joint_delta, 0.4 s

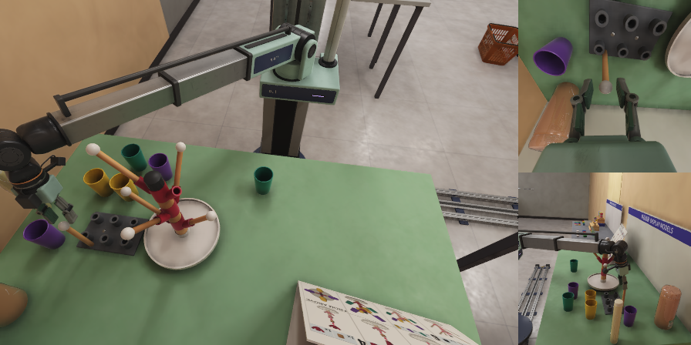R joints 36 98 265 265 9 -90 -45, 892 -567 174, 21 4 -98, -16 99 0, 40. Torso joints 668. Base. Camera 1118 -15 815, -57 -6 -82, -13 99 2

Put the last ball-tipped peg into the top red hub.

R496478501501496518496500 B500500500
